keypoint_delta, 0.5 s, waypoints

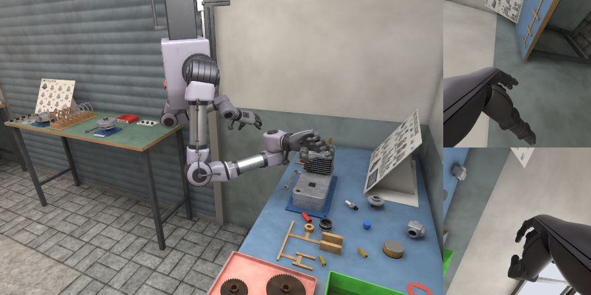R 294 425 816, 8 0 -100, 95 -30 8, 15, tips 15 25 108, 23 67 109, 5 43 74, -11 40 66, -27 37 59. L 129 597 1553, 12 74 67, -99 8 8, 96, tips 15 12 123, 26 -105 124, 5 -106 125, -16 -106 122, -40 -102 103. Base. Camera 707, -2 42 91, 100 6 0

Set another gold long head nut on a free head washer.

R500501501495500500503498500t500500500i500500500m500500500r500500500l500500500 L499499501501502499501501500 B505493456
